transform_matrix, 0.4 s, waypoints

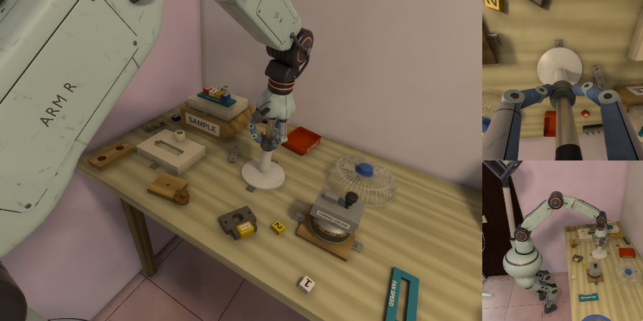R 517 -275 133, 6 4 -100, 83 55 7, 35, tips 0 -25 146, 22 12 146, -22 14 146. Camera -80 -249 529, 78 6 -63, 13 -99 7
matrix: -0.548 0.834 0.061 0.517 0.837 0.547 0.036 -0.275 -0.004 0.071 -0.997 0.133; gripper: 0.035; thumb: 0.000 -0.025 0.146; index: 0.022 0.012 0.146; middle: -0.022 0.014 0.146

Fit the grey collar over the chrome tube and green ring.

matrix: 0.318 0.945 0.073 0.517 0.948 -0.317 -0.024 -0.274 0.000 0.077 -0.997 0.131; gripper: 0.021; thumb: 0.000 -0.010 0.139; index: 0.004 0.001 0.137; middle: -0.006 0.002 0.138
